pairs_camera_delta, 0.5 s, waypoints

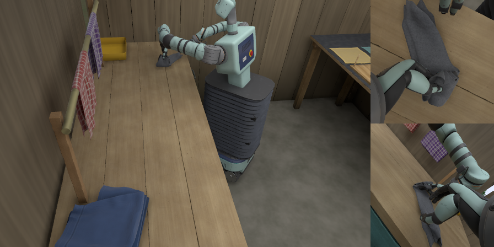R -12 -538 2189, -42 79 45, -82 -11 -57, 40, tips 13 13 104, 18 66 105, 4 66 105. L -160 -480 2151, -12 96 -24, -6 -25 -97, 4, tips 15 -23 106, 17 -40 105, 3 -39 105. Base. Camera 1893, 4 -75 -66

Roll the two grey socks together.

R: position x=+0 y=+0 z=-1 rotation rx=+0.0 ry=+0.3 rz=+0.1 grip=+1 thumb thumb_x=+0 thumb_y=-1 thumb_z=+0 index index_x=+0 index_y=+0 index_z=+0 middle middle_x=+0 middle_y=+0 middle_z=+0 | L: position x=+0 y=+1 z=-1 rotation rx=-0.1 ry=+0.0 rz=+0.0 grip=-3 thumb thumb_x=+4 thumb_y=-45 thumb_z=-24 index index_x=-3 index_y=+24 index_z=-15 middle middle_x=+2 middle_y=+13 middle_z=-9 | base forward=+0 left=+0 turn_left=+0.0
